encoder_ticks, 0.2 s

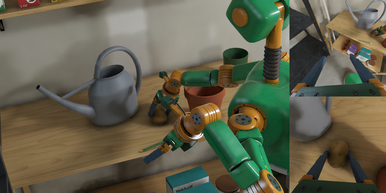R joints 57 18 -45 35 -148 56 59, 561 -255 33, 46 -14 -88, -66 -72 -23, 64. L joints 96 124 -47 144 -61 78 20, 267 272 327, 67 -15 -73, -15 -99 7, 80. Torso joints 882. Camera -238 1122 1110, 45 -72 -53, -87 -48 -9
2699,2253,1541,2450,362,2686,2714,64,3144,3463,1519,3685,1357,2935,2279,80,882

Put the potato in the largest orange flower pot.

2712,2315,1515,2592,389,2790,2758,55,3146,3464,1522,3685,1360,2938,2278,80,881
